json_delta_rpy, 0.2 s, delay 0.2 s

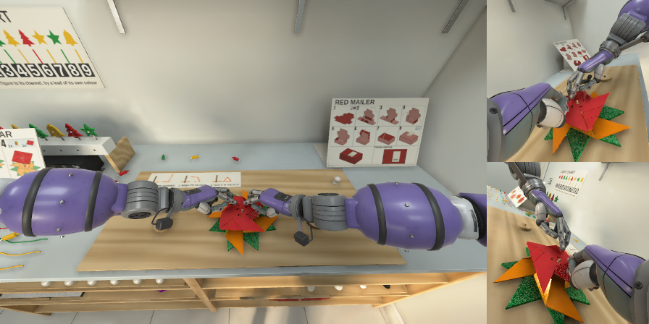R 456 -54 45, 10 28 -95, 72 64 27, 14, tips 27 79 96, 27 109 123, 4 108 125, -10 41 66. L 445 72 64, -7 -41 -91, -74 63 -22, 13, tips 27 -78 96, 24 -105 125, 6 -106 125, -10 -40 66. Base. Head 0 41. Camera 174 0 512, 76 0 -65, 0 -100 0

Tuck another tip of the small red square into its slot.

{"right": {"grip": 0.12}, "left": {"position": {"x": -1.3, "y": 0.4, "z": -6.0}, "rotation": {"roll": 3.0, "pitch": -3.1, "yaw": -0.4}}}
